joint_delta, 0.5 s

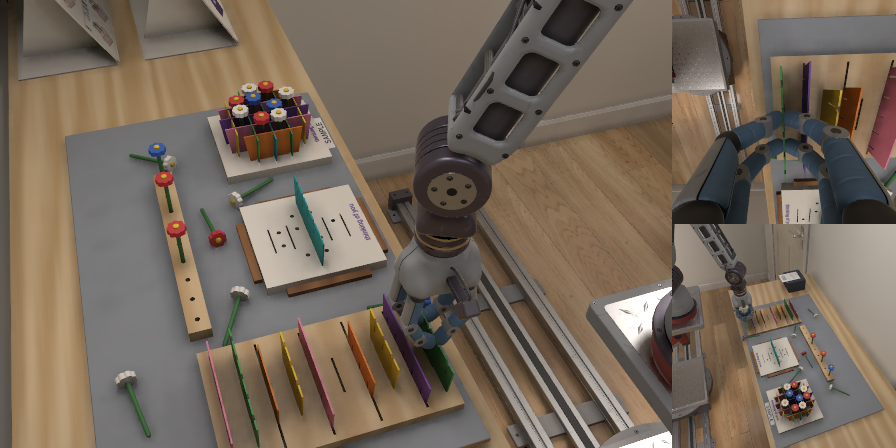R joints 26 18 140 0 22 -25, 579 -151 73, 0 0 -100, 100 -1 0, 0, tips 18 -7 146, 18 6 146, -18 6 146, -18 -7 146. Torso joints 438. Base. Camera 862 333 777, -23 -68 -70, -95 32 0

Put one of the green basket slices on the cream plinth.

R511442477500581489500t500511495i500484492m500485492r500515492 B500500500
